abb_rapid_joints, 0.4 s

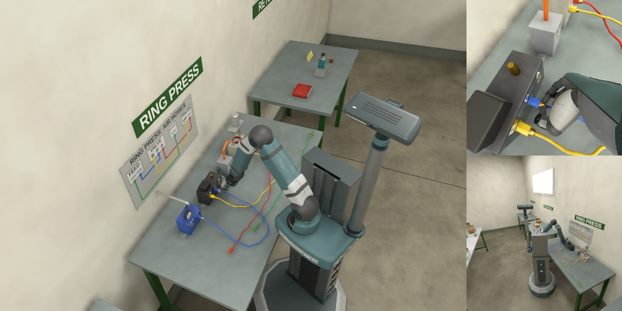R joints 87 37 123 -5 89, 122 -503 47, 62 -30 -73, -78 -31 -54, 3, tips 18 34 106, 18 59 109, 7 45 63. Torso joints 661. Base. Camera 804 490 1473, -45 -56 -70, -73 68 -7
MoveAbsJ [86.8,36.9,122.7,-4.8,89.3], vmax, fine, tool0;
g_MoveTo 2.9;
Set_thumb [17.5,33.9,106.2];
Set_index [18.4,58.9,109.0];
Set_middle [6.7,44.7,62.6];
Set_torso [660.5];
Set_base [0.0,0.0,0.0];

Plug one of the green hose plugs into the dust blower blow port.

MoveAbsJ [88.4,29.5,128.1,-2.8,89.4], vmax, fine, tool0;
g_MoveTo 15.2;
Set_thumb [17.5,25.2,106.2];
Set_index [17.7,67.9,108.3];
Set_middle [6.7,43.4,71.3];
